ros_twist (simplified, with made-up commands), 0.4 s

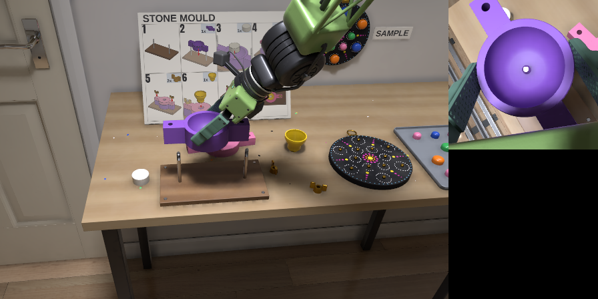R 778 88 155, 51 41 -75, 64 -77 1, 95. Base. Camera 216 464 605, 63 -48 -60, -59 -81 3

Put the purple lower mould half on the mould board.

twist: {linear: {x: -0.035, y: -0.013, z: -0.027}, angular: {x: 0.00, y: 0.00, z: 0.03}}
gripper: {position: 0.085}
cmd_vel: {linear: {x: 0.000, y: 0.000}, angular: {z: 0.000}}
